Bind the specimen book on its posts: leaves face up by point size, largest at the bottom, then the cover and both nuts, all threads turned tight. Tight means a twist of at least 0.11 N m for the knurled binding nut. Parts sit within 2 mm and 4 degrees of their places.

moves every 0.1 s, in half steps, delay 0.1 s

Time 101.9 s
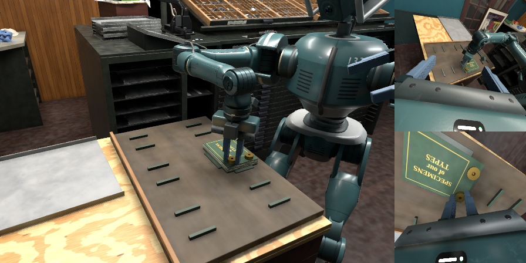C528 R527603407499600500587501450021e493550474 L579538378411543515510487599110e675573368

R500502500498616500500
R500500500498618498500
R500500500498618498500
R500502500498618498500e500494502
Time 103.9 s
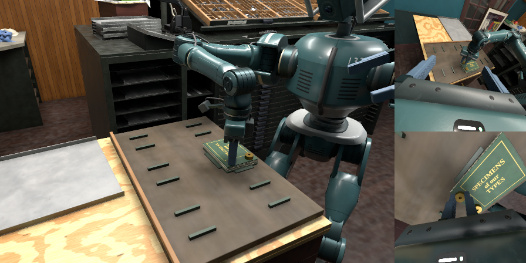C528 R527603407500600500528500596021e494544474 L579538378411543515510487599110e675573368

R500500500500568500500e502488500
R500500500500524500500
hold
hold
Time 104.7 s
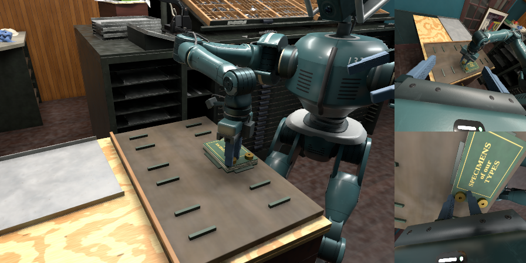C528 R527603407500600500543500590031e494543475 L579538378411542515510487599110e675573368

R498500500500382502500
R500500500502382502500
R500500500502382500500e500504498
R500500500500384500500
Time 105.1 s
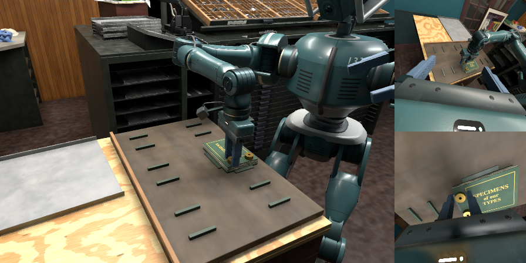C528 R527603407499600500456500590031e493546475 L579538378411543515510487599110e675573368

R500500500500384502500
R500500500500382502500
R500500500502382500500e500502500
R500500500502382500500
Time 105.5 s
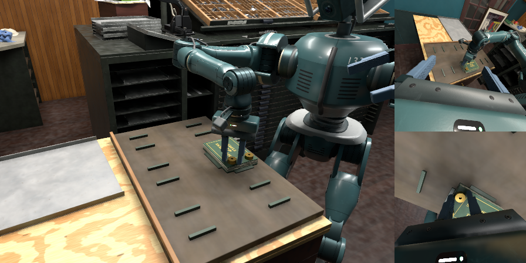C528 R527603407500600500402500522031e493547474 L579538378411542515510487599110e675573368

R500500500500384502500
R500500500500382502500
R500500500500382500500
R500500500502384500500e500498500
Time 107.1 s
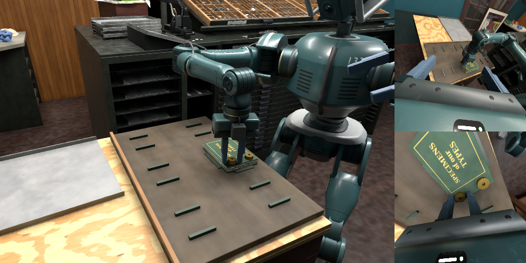C528 R527603407500600500598500520031e493551474 L579538378411542515510487599110e675573368

hold
hold
R500500500500552500487
R500502500500600500500e500492502
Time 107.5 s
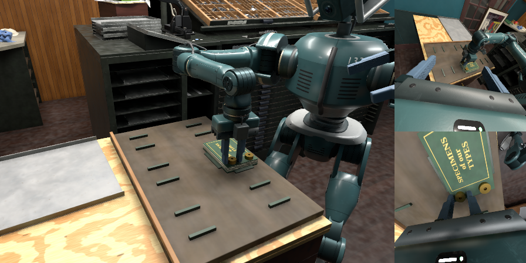C528 R527603407500600500595500530031e493551474 L579538378411543515510487599110e675573368

R500502500498616500500
R500500500498618500500
R500500500498618498494
R500500500500616498500
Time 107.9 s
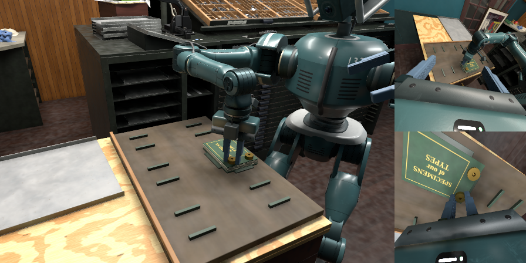C528 R527603407499600500587501450021e493550474 L579538378411543515510487599110e675573368

R500500500500616498500e500492502
R500500500498618498500
R500500500498618500500
R500500500498616500500
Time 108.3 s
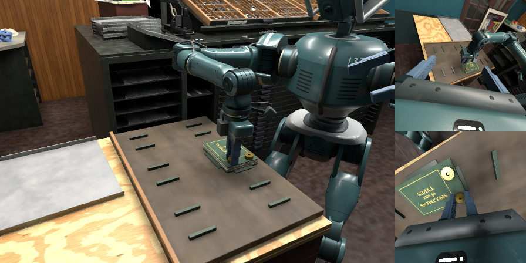C528 R527603407500600500515500401021e493549474 L579538377411542515510487599110e675573368

R500500500498618500500e500492502
R500500500498618500500
R500500500498616500500
R500500500498618498500
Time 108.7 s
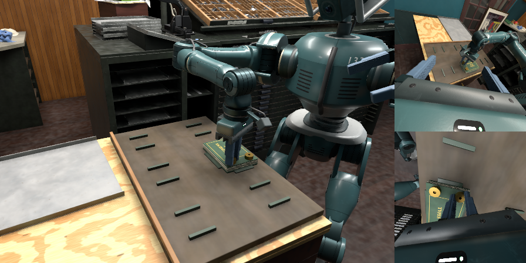C528 R527603407499600500433500426021e493548474 L579538378411542515510487599110e675573368

R500500500498618498500e499492504
R500500500500618500500
R500500500500618500500
R500500500498616498500
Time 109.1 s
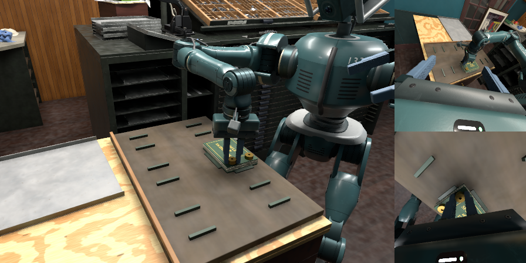C528 R527603407499600500400499507021e493547474 L579539378411543515510487599110e675573368

R500500500498618498500e502490498
R500500500500618498500
R500500500500618498500
R500500500498618498500
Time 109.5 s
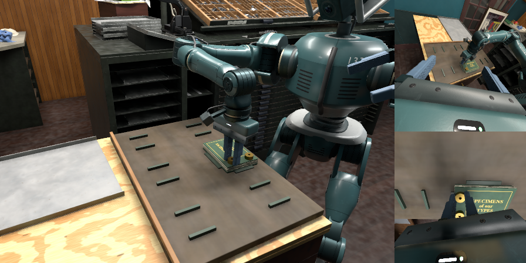C528 R527603407499600500443499582021e494545474 L579538378411542515510487599110e675573368

R500500500498618500500
R500500500498618500500e502490500
R500500498498616500500
R500500498498608498500
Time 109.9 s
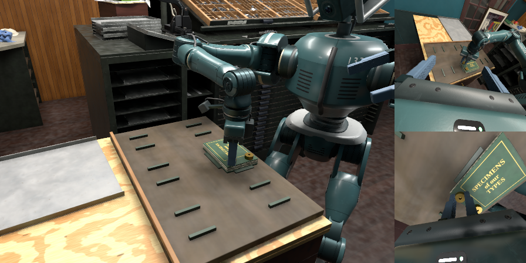C528 R527603407499600500529500596021e494544475 L579539378411543515510487599110e675573368

R500500500498568500500
R500500500500524500500
hold
hold
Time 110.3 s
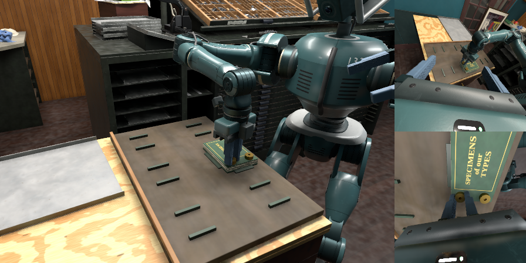C528 R527603407500600500573500569021e494543475 L579538378411543515510487599110e675573368

R500500500500450500510
R500500500500400500500
R500500500500384502500e500502498
R500500500500384502500
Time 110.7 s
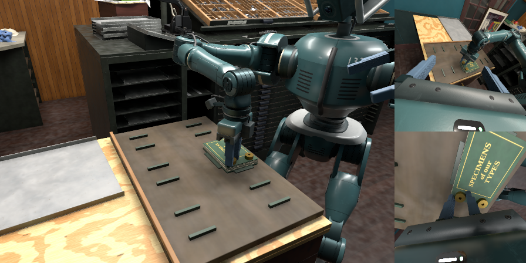C528 R527603407500600500543500590031e494544475 L579538378411543515510487599110e675573368

R500500500502382502500
R500500500502382502500
R500500500500384500500
R500500500500384500500
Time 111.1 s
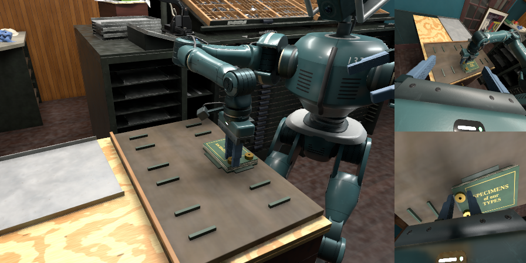C528 R527603407499600500456499590031e494546474 L579539378411542515510487599110e675573368

R500500500500382502500e500502500
R500500500502382502500
R500500500502382500500
R500500500500382500500
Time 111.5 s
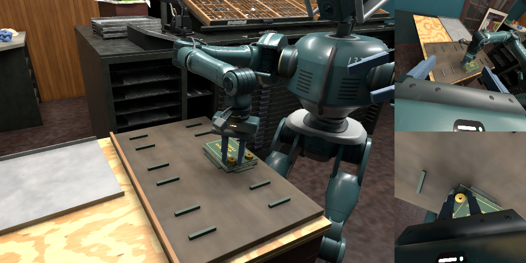C528 R527603407499600500403499522031e493547474 L579539378411543515510487599110e675573368

R498500500500384500500
R500500500500382502500e500500500
R500500500500382502500
R500500500502382500500
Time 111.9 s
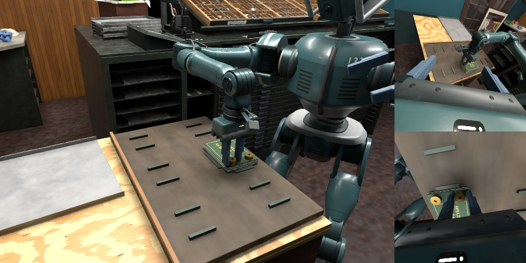C528 R527603407500600500422500438031e493548474 L579538378411543515510487599110e675573368

R500500500502382500500
R500500500500382500500
R500500500500384502500
R500500500500384502500e500498500
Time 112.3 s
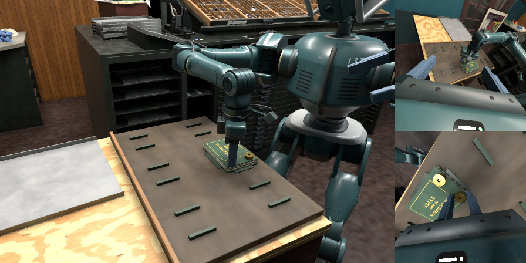C528 R527603407500600500500500400031e493550474 L579538378411542515510487599110e675573368

R500500500502382500500
R500500500502384500500
R500500500500384502500
R500498500500382502500
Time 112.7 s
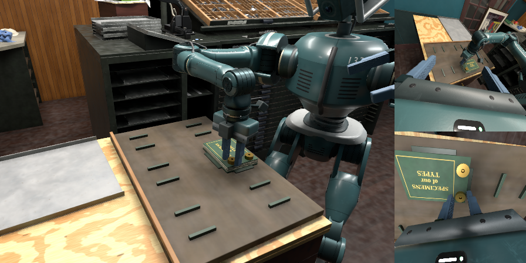C528 R527603407500600500578500437031e493550474 L579538378411542515510487599110e675573368

R500500500502382500500
R500500500502392500500
R500500500500432500500e500494502
hold
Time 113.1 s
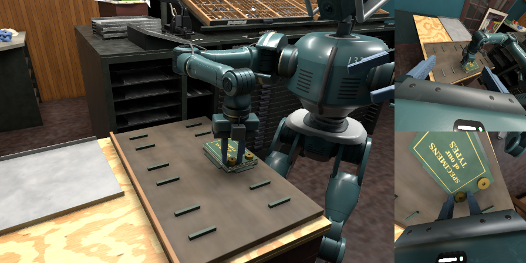C528 R527603407500600500598500519031e493552474 L579539377411543515510487599110e675573368

hold
hold
R500500500500550500487
R500502500500600500500
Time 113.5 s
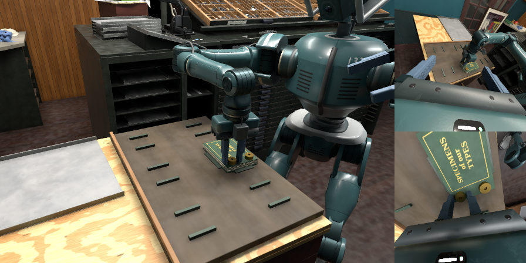C528 R527603407500600500596500529031e493551474 L579538378411543515510487599110e675573368

R500502500500614500500
R500502500500616500494
R500502500498618500500
R500502500498618500500e500492502
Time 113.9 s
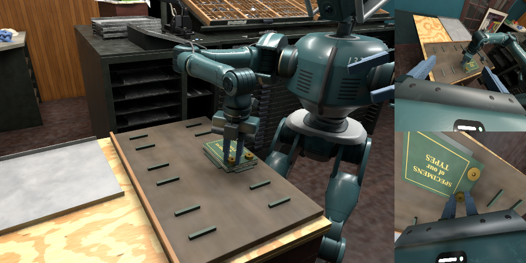C528 R527603407499600500587501450021e493551474 L579538378411542515510487599110e675573368

R500502500498618498500
R500502500498618498500
R500502500498618498500
R500502500498616498500
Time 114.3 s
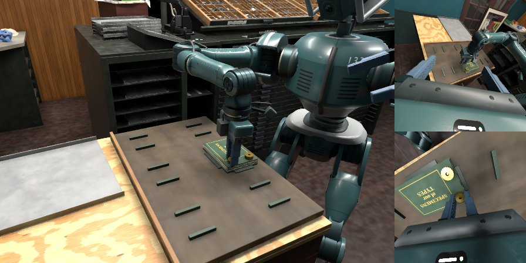C528 R527603407499600500515500401021e493549474 L579538378411542515510487599110e675573368

R500502500498616498500e499490504
R500502500500618500500
R500502500500618500500
R500502500498618500500
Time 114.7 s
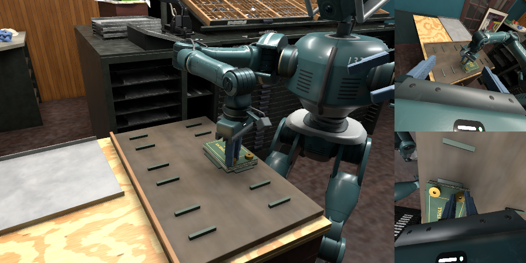C528 R527603407500600500432500426021e493548474 L579538378411542515510487599110e675573368

R500502500498616498500
R500502500498616498500
R500502500500618498500e502490498
R500502500500618498500
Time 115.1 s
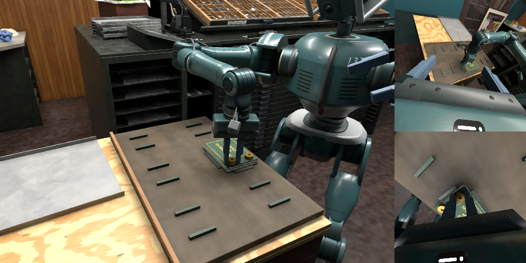C528 R527603407500600500400500506021e493548475 L579538378411542515510487599110e675573368

R500502500500618500500
R500502500498618500500
R500502500498618498500
R500502500498618498500e502490498
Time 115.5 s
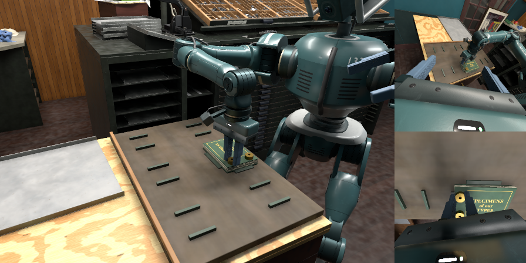C528 R527603407499600500443499582021e493546474 L579538378411543515510487599110e675573368

R500502500500616498500
R500502500500616498500
R500502500498616500500
R500502500498610500500
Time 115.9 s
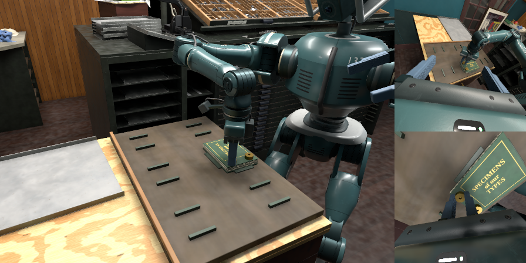C528 R527603407500600500528500596021e494544474 L579538378411542515510487599110e675573368

R500502500500568500500
R500502500500522500500
hold
hold
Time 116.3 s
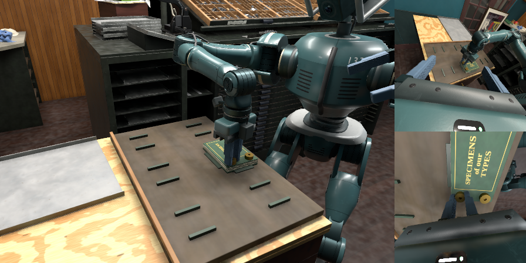C528 R527603407499600500573500569021e494544474 L579538378411542515510487599110e675573368

R500502500500450500510
R500502500500400500500e500502500
R500500500500384500500
R500498500500382502500
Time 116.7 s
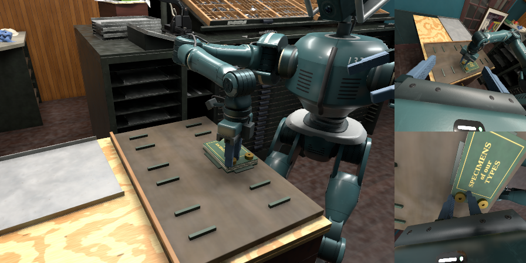C528 R527604407500600500543500590031e494544475 L579539377411543515510487599110e675573368

R498500500500382502500
R500500500502382500500
R500500500502382500500
R500500500500382502500e500500500
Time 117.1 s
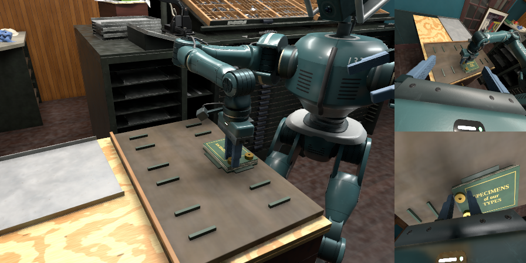C528 R527604407500600500457500590031e493546475 L579538378411543515510487599110e675573368

R500500500500384502500
R500498500500382500500
R500500500500382500500
R498500500500382502500
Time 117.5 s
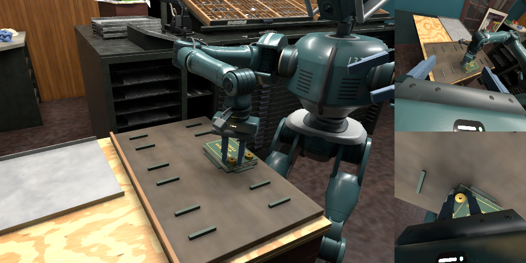C528 R527603407500600500402500522031e493547475 L579538378411542515510487599110e675573368

R500500498500382502500
R502500500502384500500
R500500500502382500500e500498500
R500500500500382502500
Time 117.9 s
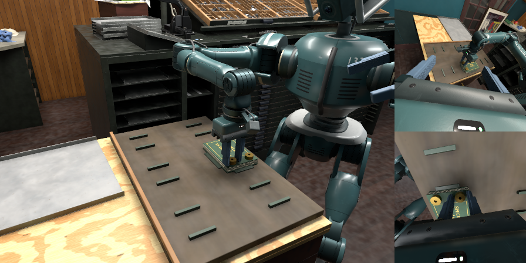C528 R527603407500600500422500438031e493549474 L579538378411543515510487599110e675573368

R500500500500382502500
R500500500502382500500
R500498500502384500500
R500500500500384500500
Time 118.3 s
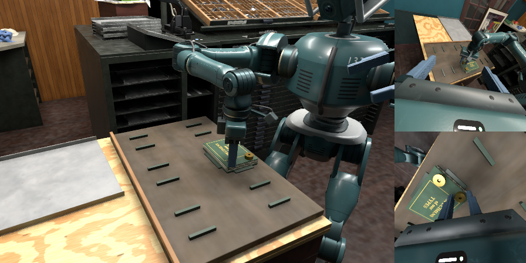C528 R527603407500600500500500400031e493549474 L579538378411543515510487599110e675573368

R500500500500382502500
R500500500500382502500e500500500
R500500500502382500500
R500500500502382500500
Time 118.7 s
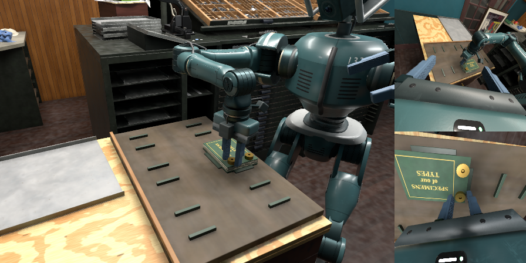C528 R527603407499600500578500438031e493551474 L579538378411543515510487599110e675573368

R500500500500384502500
R500500500500392502500
R500500500500432500500
hold
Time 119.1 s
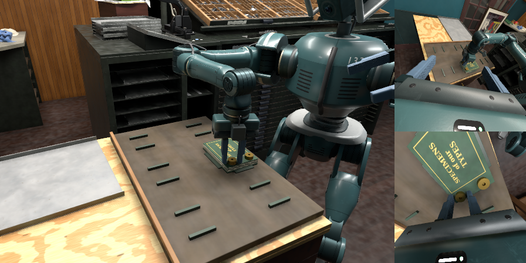C528 R527603407499600500598501520031e493552474 L579538378411543515510487599110e675573368

hold
hold
R500500500500500500487
hold
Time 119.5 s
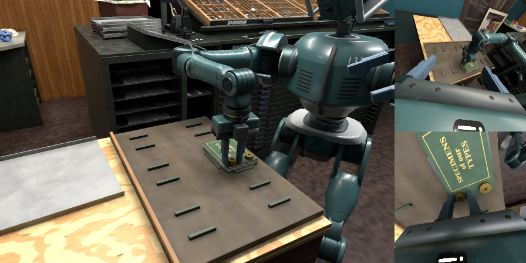C528 R527603407500600500596500529031e493552474 L579538378411543515510487599110e675573368

hold
R500500500500500500492
R500500500500526500500e500492502
R500502500500572500500
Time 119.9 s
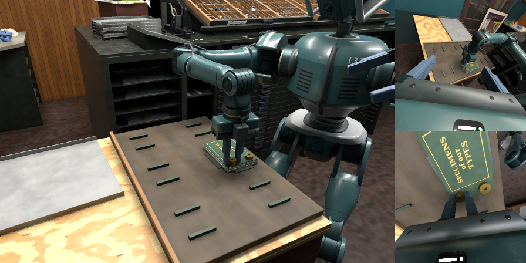C528 R527603407500600500596500527022e493552474 L579538378411543515510487599110e675573368

R500502500500602500504
R500502500500610500500
R500502500500612498500
R500502500500612498500e500492502
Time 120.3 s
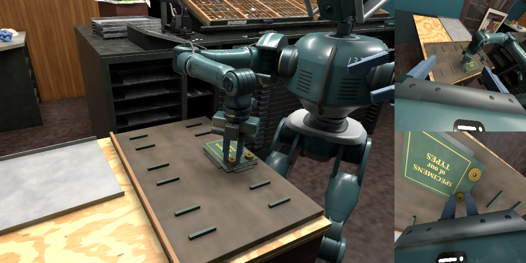C528 R527603407499600500589501454022e493551474 L579538378411543515510487599110e675573368

R500502500498614498500
R500502500498614500500
R500502500500612500500
R500502500500612498500
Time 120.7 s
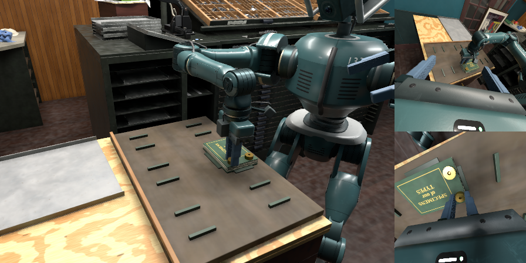C528 R527603407499600500523500403022e493550474 L579538378411542515510487599110e675573368

R500502500498612498500
R500502500498612500500e500492502
R500502500500612500500
R500502500500614500500
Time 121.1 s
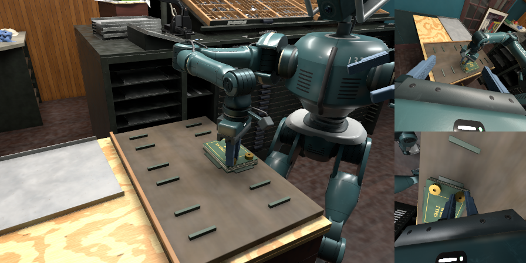C528 R527603407500600500441500419022e493549474 L579538378411542515510487599110e675573368

R500502500498612500500
R500502500498612500500e499492504
R500502500498614498500
R500502500500612498500
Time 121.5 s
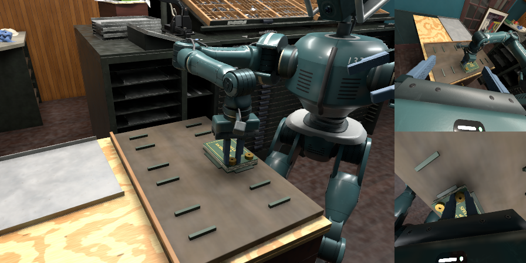C528 R527604407499600500400499492021e493548474 L579539378411543515510487599110e675573368

R500502500500612498504
R500502500500614500500
R500500500498614500490e502490498
R500500498498614500500
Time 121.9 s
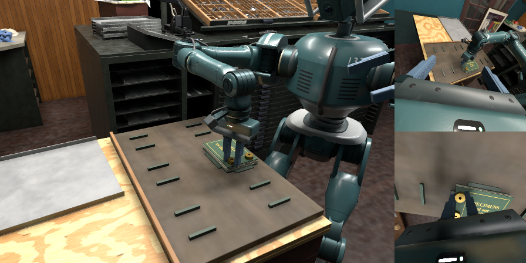C528 R527604407500600500429500570022e493547474 L579538378411543515510487599110e675573368

R500500500500604498494
R500500500500586498500
R500500500500574500500
R500500500498570500500
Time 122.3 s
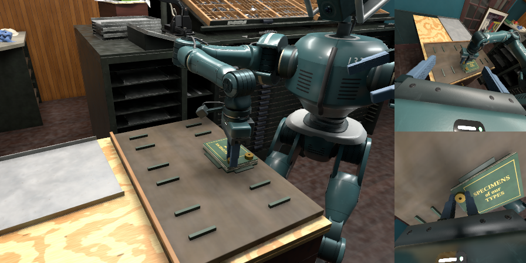C528 R527604407500600500492500600023e493546474 L579538378411542515510487599110e675573368

R500500500498570500492e502490498
R500500500500570498504
R500500500500554498500
R498500500500526500500
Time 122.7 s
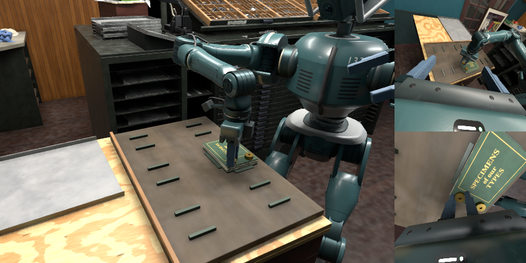C528 R527604407500600500542500591022e494544474 L579538378411542515510487599110e675573368

hold
hold
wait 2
R500500500500502500524
hold
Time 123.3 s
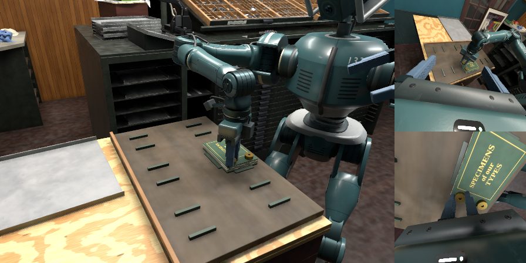C528 R527604407500600500548500588022e494544474 L579538378411543515510487599110e675573368

hold
hold
hold
hold
R500488500
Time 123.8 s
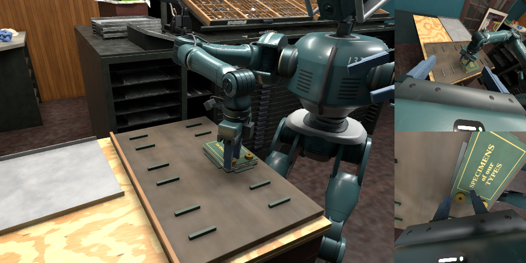C528 R527604407500600500548500588046e494544474 L579538378411543515510487599110e675573368

R500468500
R502450500496496503500
R501442504489490507500
R501440508482482512500
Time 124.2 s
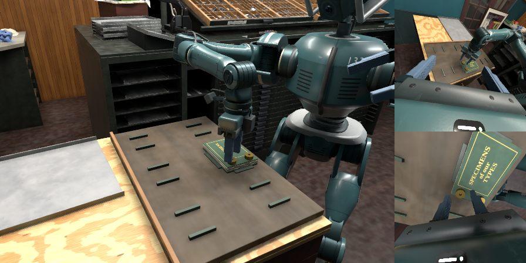C528 R527597407499600499547502588046e494542475 L579538377411543515510487599110e675573368

R503440508471472518500
R503442506465464524500
R503442506462462527500
R505446509467466524500
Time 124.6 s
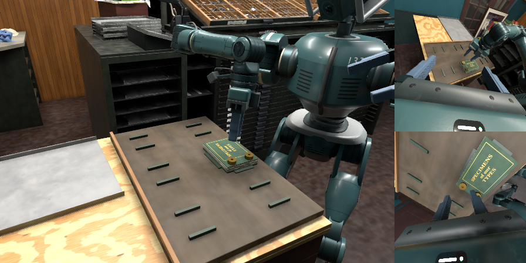C528 R527584409488597477527525593046e492537484 L579538378411542515510487599110e675573368

R505452509474474517500
R503466504482484512500e498490530
R502480502491492507500
R500490502
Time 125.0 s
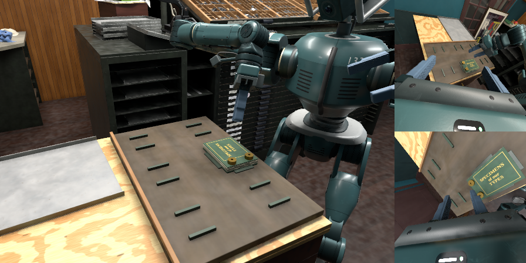C528 R528574410482587455503547588046e491534493 L579538378411542515510487599110e675573368

hold
R500500500
hold
hold
